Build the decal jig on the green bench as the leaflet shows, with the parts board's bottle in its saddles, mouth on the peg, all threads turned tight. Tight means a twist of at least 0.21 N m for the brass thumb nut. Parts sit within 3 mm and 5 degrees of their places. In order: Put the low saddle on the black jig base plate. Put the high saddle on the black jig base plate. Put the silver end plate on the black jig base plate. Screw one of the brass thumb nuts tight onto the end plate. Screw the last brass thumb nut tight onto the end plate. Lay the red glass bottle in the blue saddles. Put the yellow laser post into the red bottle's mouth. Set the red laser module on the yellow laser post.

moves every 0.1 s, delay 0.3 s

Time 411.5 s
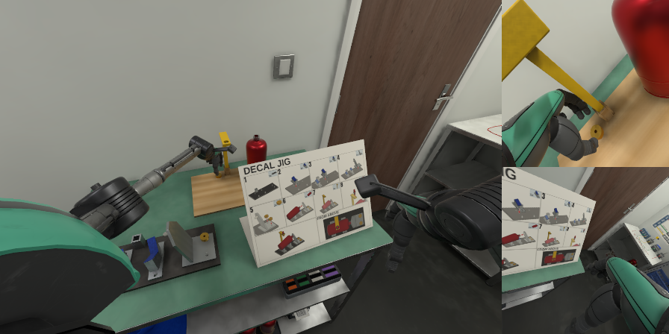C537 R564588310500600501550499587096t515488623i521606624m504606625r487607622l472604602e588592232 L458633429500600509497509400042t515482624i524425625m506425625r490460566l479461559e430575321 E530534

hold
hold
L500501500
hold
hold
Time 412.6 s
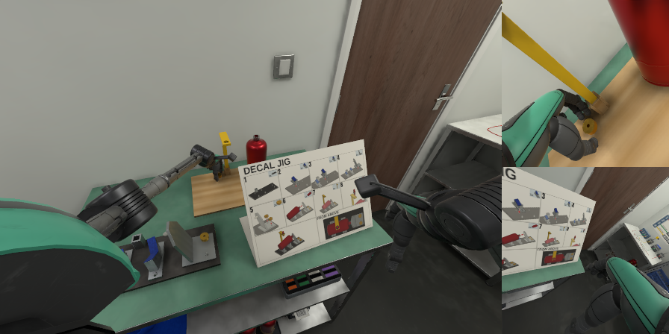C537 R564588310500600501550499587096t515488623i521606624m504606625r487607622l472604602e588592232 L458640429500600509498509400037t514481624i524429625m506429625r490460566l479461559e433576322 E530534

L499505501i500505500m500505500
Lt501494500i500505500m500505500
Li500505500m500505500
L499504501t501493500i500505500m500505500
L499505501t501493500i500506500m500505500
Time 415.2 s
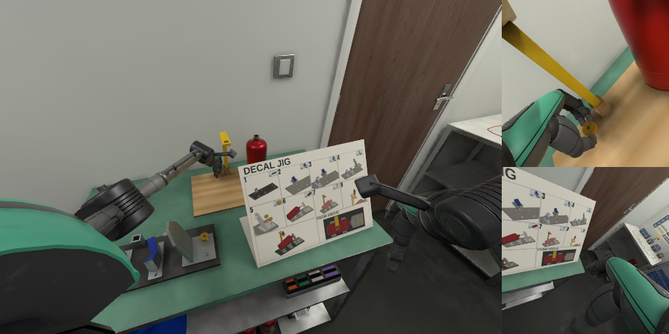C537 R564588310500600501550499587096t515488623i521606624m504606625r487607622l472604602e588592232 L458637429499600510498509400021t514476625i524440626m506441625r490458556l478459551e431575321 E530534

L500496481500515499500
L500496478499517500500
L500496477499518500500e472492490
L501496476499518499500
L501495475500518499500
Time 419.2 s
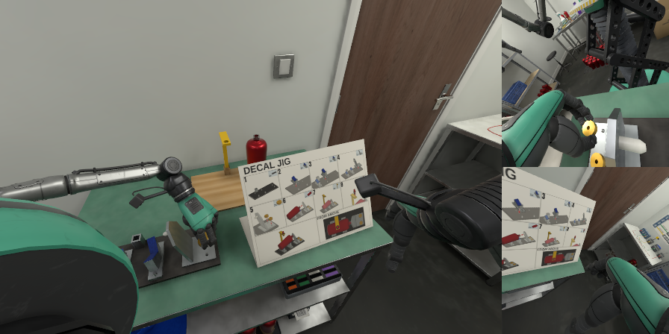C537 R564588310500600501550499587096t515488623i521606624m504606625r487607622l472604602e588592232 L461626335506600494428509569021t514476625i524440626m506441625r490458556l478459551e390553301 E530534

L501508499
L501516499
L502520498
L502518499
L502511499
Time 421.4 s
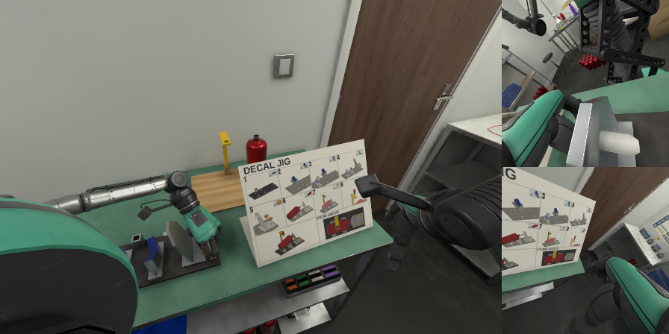C537 R564588310500600501550499587096t515488623i521606624m504606625r487607622l472604602e588592232 L462637334506600494429509570020t514476624i524440626m506441625r490458556l478459551e392563300 E530534

L500501499500519500500
L500501499500519500500
L500501499500517501500
L500500500500511501500
L499498500
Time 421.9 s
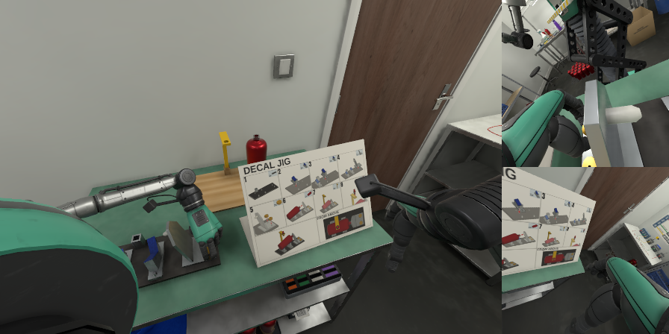C537 R564588310500600501550499587096t515488623i521606624m504606625r487607622l472604602e588592232 L462637334505600493449508585020t515476625i524440626m506441625r490458556l478459551e398570302 E530534

L499497500
L500496500
L500496500
hold
hold
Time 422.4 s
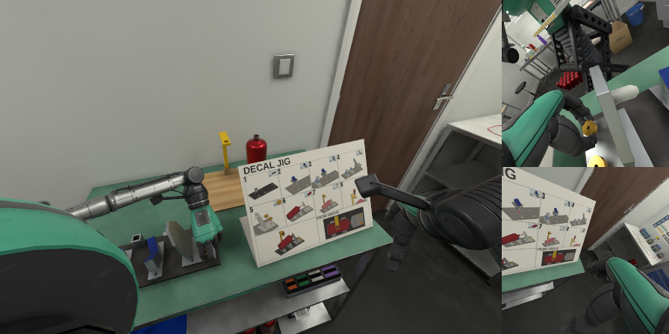C537 R564588310500600501550500587096t515488623i521606624m504606625r487607622l472604602e588591232 L462636334503600493460508591021t515476624i524440626m506441625r490458556l478459551e400571303 E530534

L500498499t500494499i500504499m500503499
L500500500499500500500t501500500i500501500m500501500
L499499501496496501500t500501500i500499500m500499500
L499499502493492503500t500501500i499498500m500498500
L499499503492490504500t500502500i499498500m500498500
L499499503491489504500t500503500i500497500m500498500
L499499503491489503500t500507500i500488499m500489499r500501504l500500502
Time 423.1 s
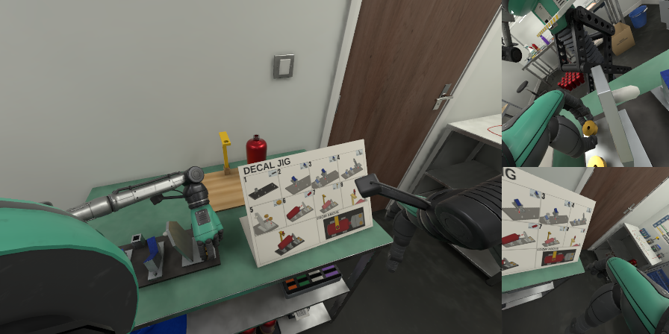C537 R564588310500600501550499587096t515488623i521606624m504606625r487607622l472604602e588592232 L462636334502599488455512588024t515477625i524438626m506438626r490458556l478459551e401572304 E530534

L501499503492490503500t500504500i500488499m500488498l500501503
L512499501495494502500t500500499i500493499m500491499r500503504l501502506
L522500498t500497500i500499500m500498500r500501505
L522500491m500501501l500500503
L515500484t500498500i500501500m500502500r500499503l500500502
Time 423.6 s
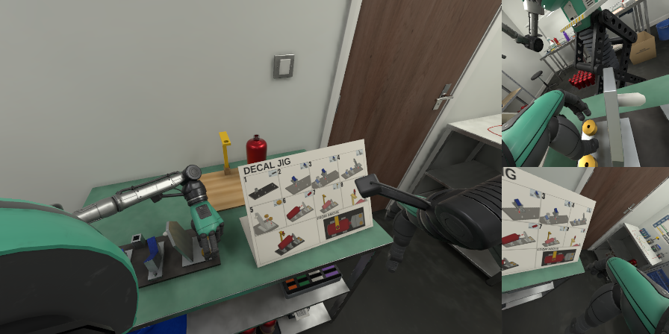C537 R564588310500600501550499587096t515488623i521606624m504606625r487607622l472604602e589592232 L463636335500597474440521577042t515482624i524426625m507426625r490460560l478460555e404575305 E530534

L504500479t501497500r500500502l500500502
L495500479t503495500r500500502
L486500484
L480500492t509497500e485484495
L478500503t510502500
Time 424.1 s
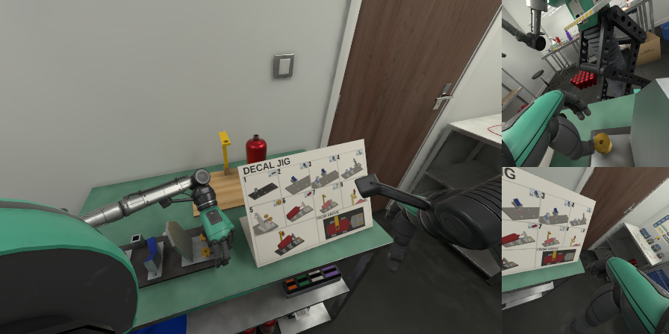C537 R564588310500600501550500587096t515488623i521606624m504606625r487607622l472604602e588591232 L469636328500597474440520577038t508480624i524427625m506427625r490460565l479460559e403576303 E530534

L482501513t508507501
L492502519t504510502
L503501521t499511502
L513500515t497508501
L518500507t494504500
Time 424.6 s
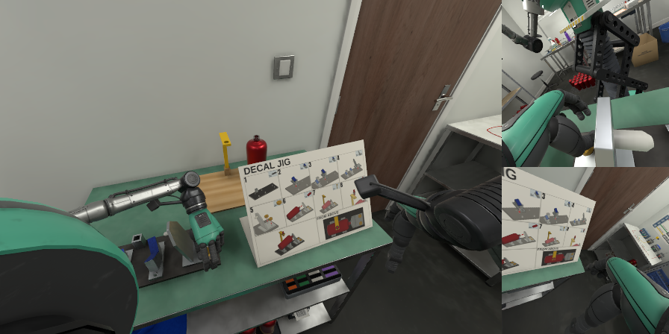C537 R564588310500600501550499587096t515488623i521606624m504606625r487607622l472604602e589592232 L462636330500597474440521577034t521476624i524427625m506427625r490460566l479460559e401573303 E530534

L519500496t494500500
L515500487t494495499
L507500481500500500500t496491499
L497500480t500488499
L487500484t505489500
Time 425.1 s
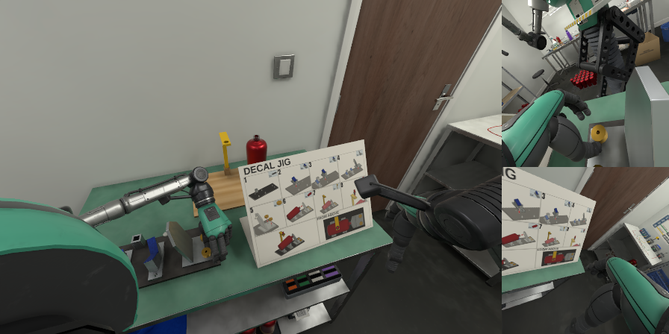C537 R564588310500600501550500587096t515488623i521606624m504606625r487607622l472604602e588592231 L469636332499597474440520577048t513490625i524427625m506427625r490460566l479460559e405577305 E530534

L480500490t509491500
L478500502t513497501
L481501512t511504502l500501500
L491501519t506509502
L502501521t501512502
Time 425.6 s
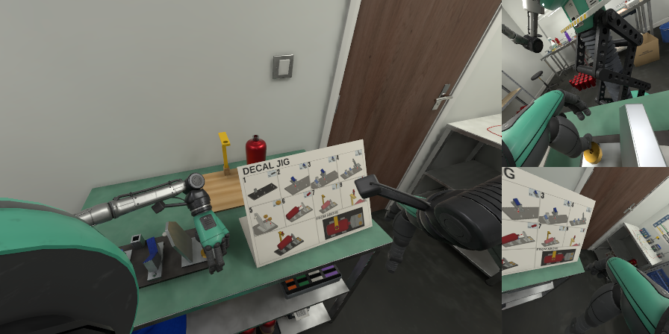C537 R564588310500600501550499587096t515488623i521606624m504606625r487607622l472604602e588592232 L464636327499597474440520577027t514469622i524427625m506427625r490460566l479460559e399573302 E530534

L513501516t497512502
L519501508t493510501
L520500497
L516500488t491497500
L507500481t492491499
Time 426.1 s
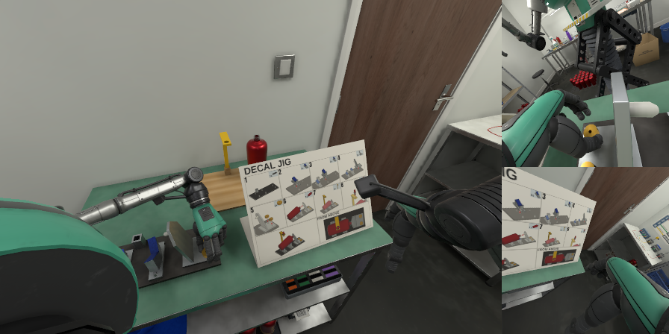C537 R564588310500600501550499587096t515488623i521606624m504606625r487607622l472604602e589592232 L465636334499596474439520577044t523486625i524427625m506427625r490460566l478461559e405576305 E530534

L498500479t497487499
L488500483t503486499
L481500490t509488500
L478501501t513494501
L481501511t513502502
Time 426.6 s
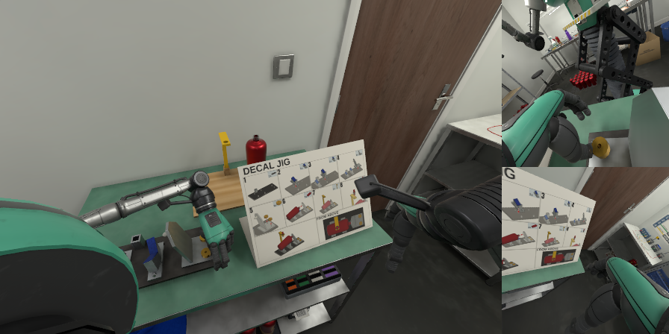C537 R564588310500600501550500587096t515488623i521606624m504606625r487607622l472604602e588592232 L468636327499597474440520577038t503480623i524427625m506427625r490460566l478461559e402575302 E530534

L490501518t509508502
L501501521t503512502
L512501517t498513502
L519501510t494513502
L520500499t493508501
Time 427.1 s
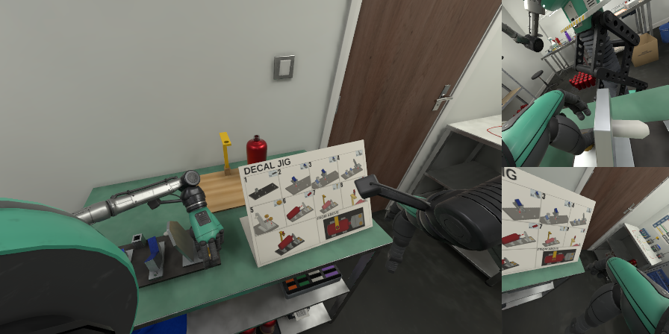C537 R564588310500600501550499587096t515488623i521606624m504606625r487607622l472604602e589592232 L462636332499596473440521577029t525470623i524427625m506427625r490460566l478461559e402574303 E530534

L517500488t491500500
L508500481t490493500
L499500478t492486500e486491494
L489501482t499482500
L481501488t507482500
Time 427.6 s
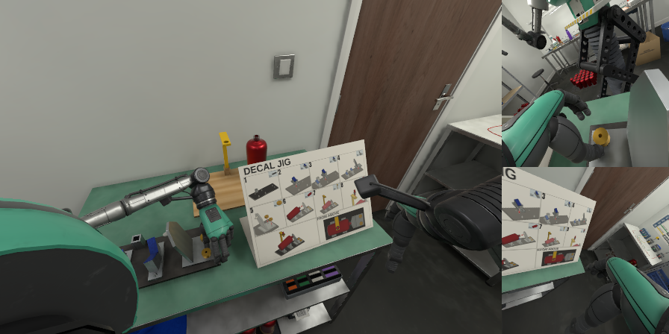C537 R564588310500600500550500587096t515488623i521606624m504606625r487607622l472604602e588592231 L469636330499597474439520577053t512495624i524427625m506427625r490460566l478461559e405577303 E530534

L479501500t513488500
L480500509
L489500518t513505502
L499500521t508512503
L511500519t502516503
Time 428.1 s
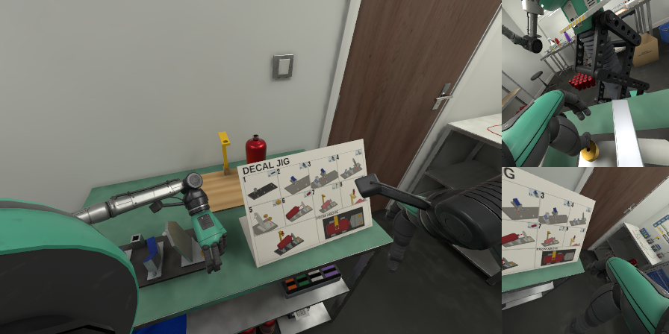C537 R564588310500600501550499587096t515488623i521606624m504606625r487607622l472604602e588592232 L463636328499596474440521577022t513464621i524427625m506427625r490460566l478461559e399572303 E530534

L518501512t495518503
L520501501t489519503
L518503491t481517503
L511504485t475512502
L502505483t471505501
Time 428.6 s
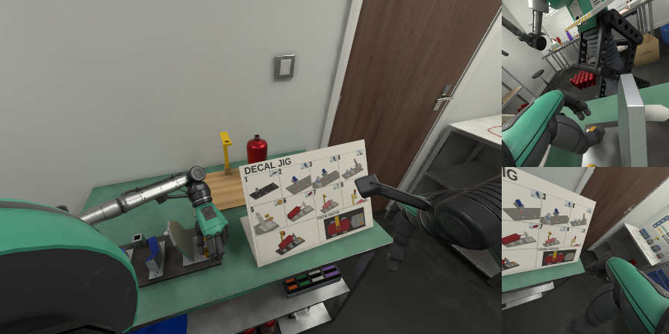C537 R564588310500600501550499587096t515488623i521606624m504606625r487607622l472604602e589592232 L467635333498596473439520577035t537476622i524427625m506427625r490460566l478461559e405576305 E530534

L492506486t470498501
L486508492t472491500
L484508501t476487499
L486509509t480487498
L495508516t484490498
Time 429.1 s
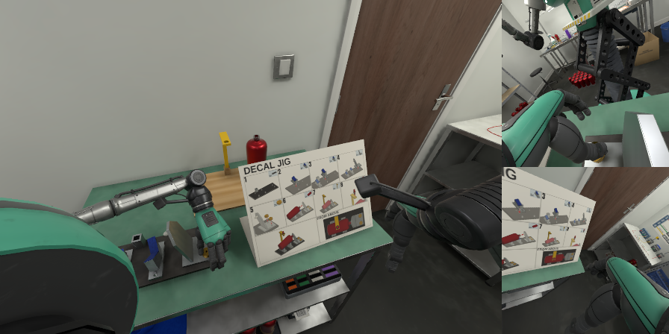C537 R564588310500600501550499587096t515488623i521606624m504606625r487607622l472604602e588592232 L465634327497597476438517577050t521491625i524427625m506427625r490460566l478461559e400572303 E530534

L504507519t486495498
L515506516t485501499
L522505509t483503499
L523506497
L517502490t502501501
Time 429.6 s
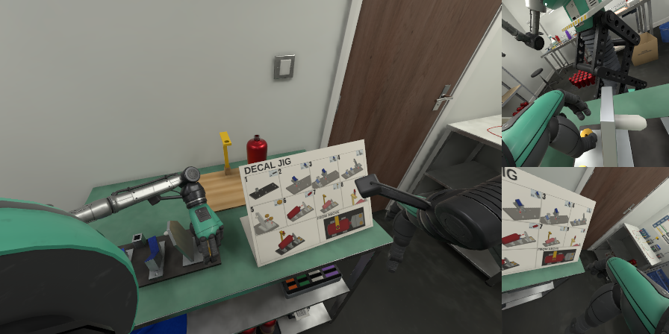C537 R564587310500600501550499587096t515488623i521606624m504606625r487607622l472604602e589592232 L463635334498597475439519577035t513477624i524427625m506427625r490460566l478461559e403574305 E530534

L508499491t512502502
Lt513502501
L499500499
Lt504500500
L500500499t504501500
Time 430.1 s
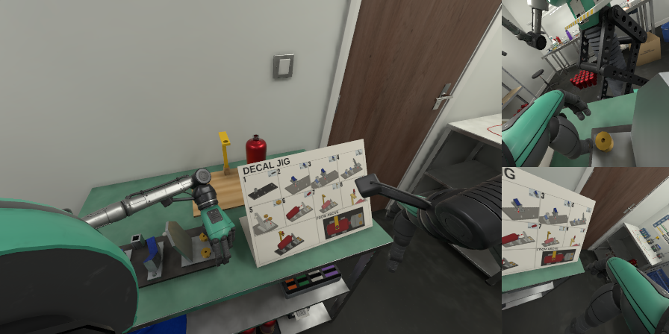C537 R564588310500600501550499587096t515488623i521606624m504606625r487607622l472604602e588592232 L470636331499597474439520577037t511479624i524427625m506427625r490460566l478461559e406578305 E530534

L497500492t505501501
L494500485
L487500484t506500501
L480500490t510500501
L477500501t511504501
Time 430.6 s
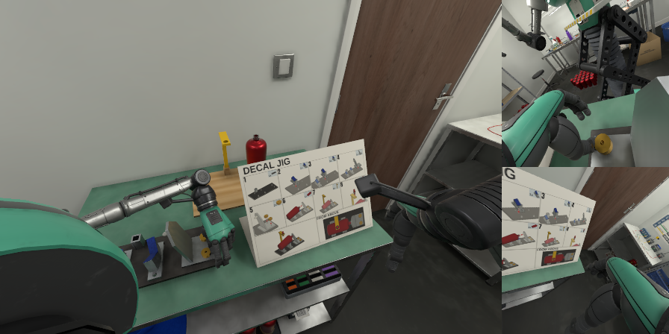C537 R564588310500600501550500587096t515488623i521606624m504606625r487607622l472604602e588592232 L469636328499597474440520577037t509479624i524427625m506427625r490460566l478461559e403576303 E530534

L481502512t508509501
L492502518t503509501
L502500519t498505500
L512499514t495500500
L518499508t494498500
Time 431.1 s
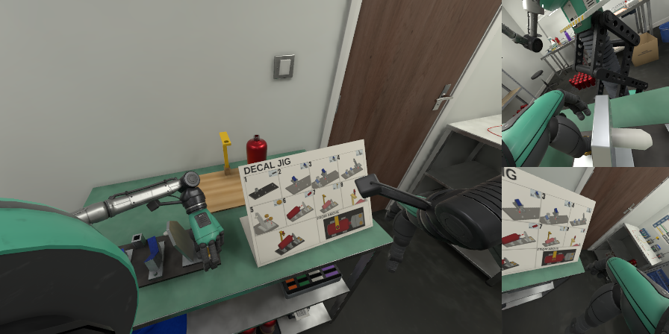C537 R564588310500600501550499587096t515488623i521606624m504606625r487607622l472604602e589592232 L462636331499597474439521577039t521481625i524427625m506427625r490460566l478461559e401573302 E530534

L519500497t494496500
L517500488t495493499
L508500481t498491499
L499500479t502491499e486491493
L488500483t504494499
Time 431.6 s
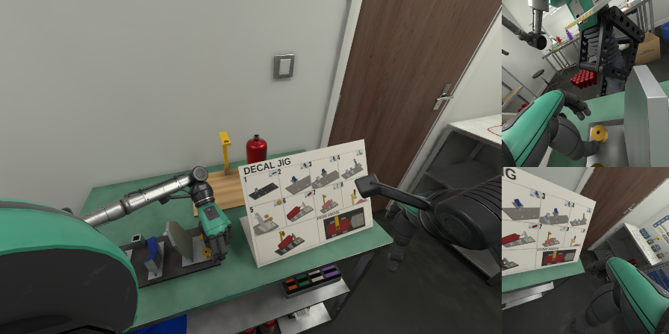C537 R564588310500600501550500587096t515488623i521606624m504606625r487607622l472604602e588592232 L469636332499597474439520577043t512485625i524427625m506427625r490460566l478461559e406578304 E530534

L482500490t507496500
L479500500t510499501
L481501510t509506502
L490501518t505510502
L501501521t501512502
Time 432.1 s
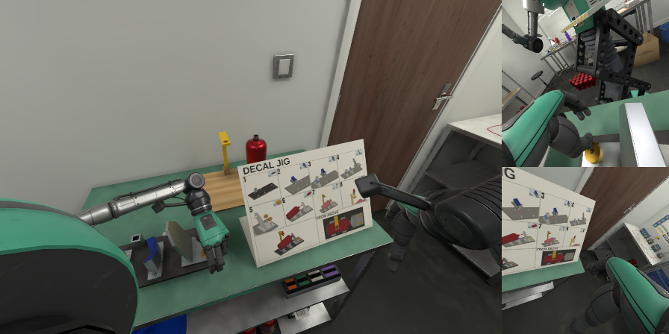C537 R564588310500600501550499587096t515488623i521606624m504606625r487607622l472604602e588592232 L464636326499597474440520577027t514469622i524427625m506427625r490460566l478461559e399573302 E530534

L512500516t497510501
L518500509t494507501
L520499498t493502500
L517499488t493497500
L509499482t495493499
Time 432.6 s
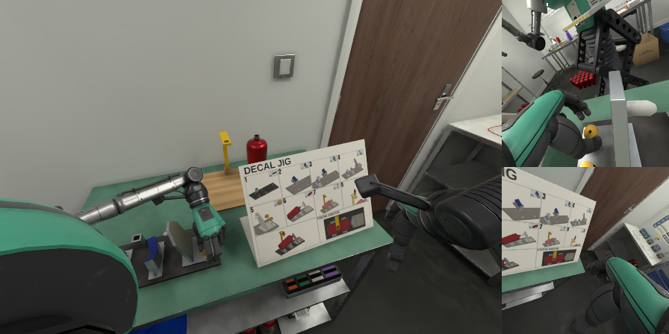C537 R564588310500600501550499587096t515488623i521606624m504606625r487607622l472604602e589592232 L465636334499596474439520577043t521485625i524427625m506427625r490460566l478461559e405576304 E530534

L499500479t499490499
L489500483t504489500
L482500488t509490500
L479500499t514494501
L479500506t518495502
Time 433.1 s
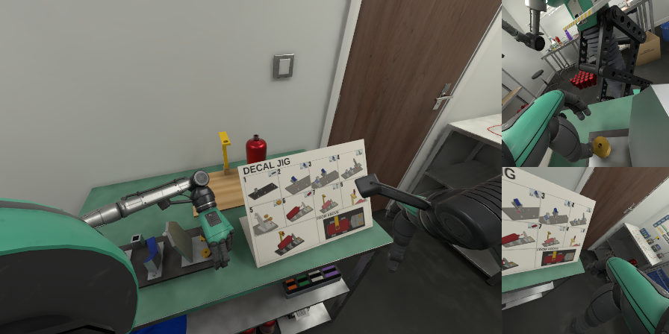C537 R564588310500600501550500587096t515488623i521606624m504606625r487607622l472604602e588591232 L468636327499597475440520577039t503481623i524427625m506427625r490460566l478461559e402575302 E530534

L485500513t523500503
L492499516t525507504
L500499515t527513504
L507500509t529517504
L511502498t527518503
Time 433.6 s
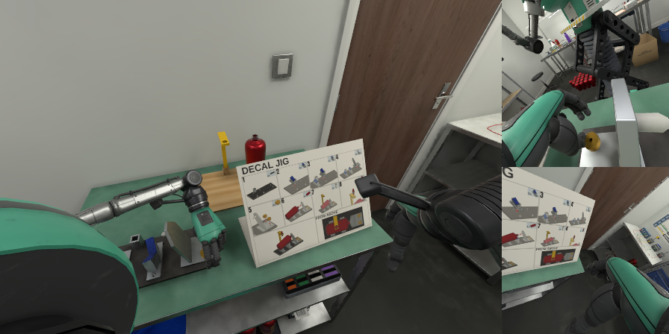C537 R564588310500600501550500587096t515488623i521606624m504606625r487607622l472604602e587592232 L464636331500596474441522578021t502463620i524427625m506427625r490460566l478461559e402575303 E530534

L510503487t523515501
L504504479t518511500
L495504476t515504500
L485505478t515498500
L477506484t518493500
